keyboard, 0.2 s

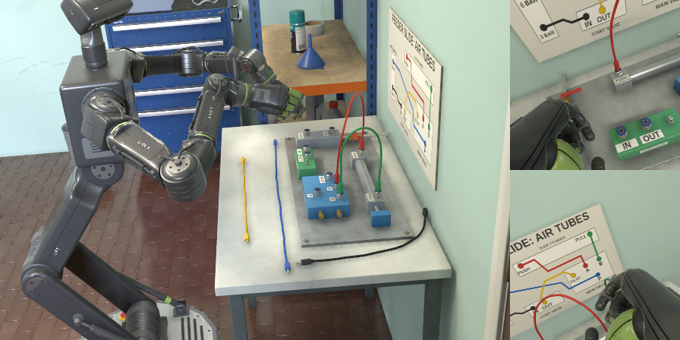R 50 645 1663, 54 49 68, 81 -11 -57, 12, tips 18 28 107, 17 66 108, 6 43 74, -10 40 66, -22 39 59. L 44 839 1967, -2 95 -30, -99 -6 -13, 11, tips 17 -29 107, 17 -65 108, 7 -43 74, -10 -40 66, -21 -39 59. Base. Camera 1802, -4 46 89, 100 8 0

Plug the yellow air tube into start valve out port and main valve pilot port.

B -57 -3 -1.9
